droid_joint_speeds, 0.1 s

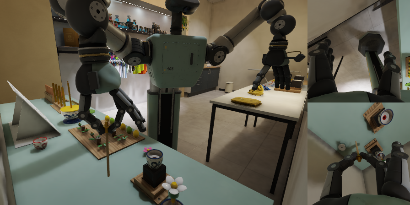R joints 129 48 -130 88 -78 29 40, 563 -367 256, 1 8 -100, 9 99 8, 3, tips 0 -12 144, 23 85 143, 0 9 146, -23 81 144. L joints -15 135 30 130 -64 37 -114, 400 296 306, 0 0 -100, 0 -100 0, 126, tips 0 76 145, 23 -74 147, 0 -74 147, -23 -74 147. Torso joints 664. Base. Camera 916 -348 412, -93 25 -27, 25 97 2

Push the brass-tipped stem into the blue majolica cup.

[0.30, -0.07, 0.06, 0.82, 0.24, 0.02, 1.00, 1.00, 0.000, 0.000, 0.000, 0.000, 0.010, -0.017, 0.000, 0.000, 0.000, 0.000, 0.000, 0.000, -0.03, -0.02, -0.01, 0.02, 0.02, -0.05, 0.01, 0.00, 0.000, 0.000, 0.000, 0.000, 0.000, 0.000, 0.000, 0.000, 0.000, 0.000, 0.000, 0.000, 0.016, 0.000, 0.000, 0.00]
